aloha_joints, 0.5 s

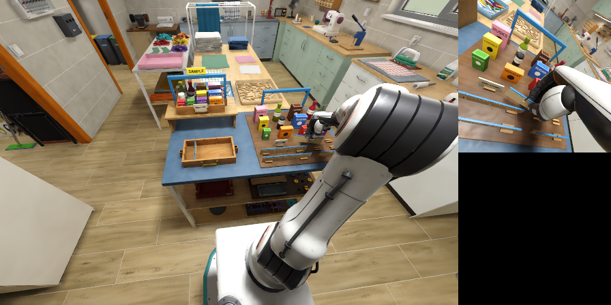R joints 44 14 105 25 38 -65, 559 -355 117, 0 1 -100, 97 -23 0, 0, tips 21 56 176, 34 76 177, 9 76 178, -14 59 81, -31 59 73. Torso joints 484. Base. Camera 18 146 687, 64 -7 -76, -11 -99 0
[0.764, 0.252, 1.835, 0.445, 0.664, -1.142, 0.00, 0.021, 0.056, 0.176, 0.034, 0.076, 0.177, 0.009, 0.076, 0.178, -0.014, 0.059, 0.081, -0.031, 0.059, 0.073, 0.484, 0.000, 0.000, 0.000]

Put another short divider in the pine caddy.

[0.526, 0.081, 2.026, -0.022, 0.499, -0.254, 0.00, 0.026, 0.096, 0.157, 0.030, 0.058, 0.170, 0.007, 0.056, 0.167, -0.014, 0.061, 0.080, -0.031, 0.060, 0.072, 0.484, 0.000, 0.000, 0.000]
